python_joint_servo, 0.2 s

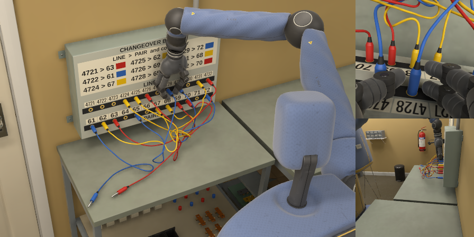R joints 119 22 -122 76 -72 24 49, 958 -175 213, 13 0 -99, -7 100 0, 24, tips 0 -24 177, 15 22 178, -15 22 178. Torso joints 597. Base. Camera -484 616 1312, 69 -40 -60, -48 -88 3
arm.servo_j([2.075, 0.383, -2.125, 1.325, -1.250, 0.427, 0.848])
arm.gripper.move(0.024)
arm.move_thumb(0.000, -0.024, 0.177)
arm.move_index(0.015, 0.022, 0.178)
arm.move_middle(-0.015, 0.022, 0.178)
torso.move(0.597)
base.move(0.000, 0.000, 0.000)

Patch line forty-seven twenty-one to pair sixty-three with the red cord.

arm.servo_j([2.087, 0.386, -2.125, 1.333, -1.255, 0.434, 0.851])
arm.gripper.move(0.021)
arm.move_thumb(0.000, -0.023, 0.177)
